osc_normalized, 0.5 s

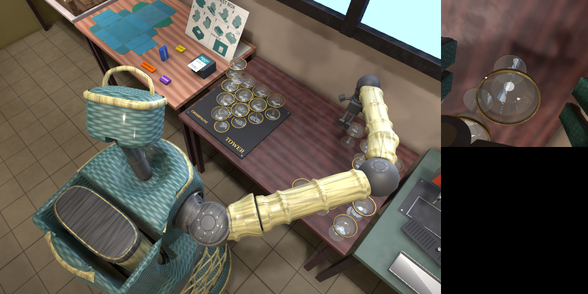R 899 -406 163, 0 2 -100, 100 -6 0, 112. Base. Camera -116 -419 1279, 42 33 -85, 57 -82 -3

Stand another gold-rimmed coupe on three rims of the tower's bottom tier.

[0.025, -0.309, -0.129, -0.013, -0.004, -0.057, -0.99, 0.000, 0.000, 0.000]
